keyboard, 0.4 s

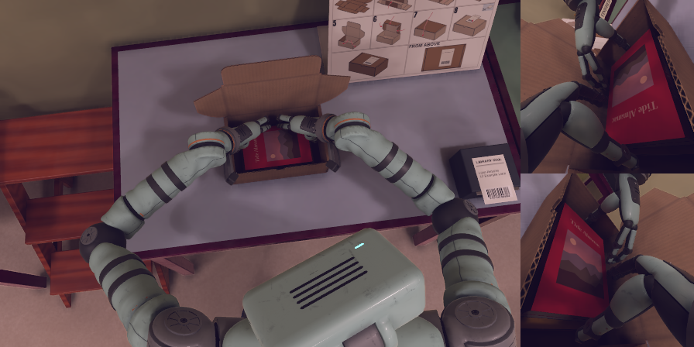R 61 1028 444, -9 97 25, -91 -18 38, 81, tips 13 -10 103, 17 88 105, 4 89 105. L -53 1028 431, 2 96 26, -78 18 -59, 81, tips 13 11 103, 18 -89 104, 4 -89 105. Base. Camera 1084, -3 95 31, 100 3 0

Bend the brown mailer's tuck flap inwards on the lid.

R> d1 r35 s1 x1 L> r35 s2 x1
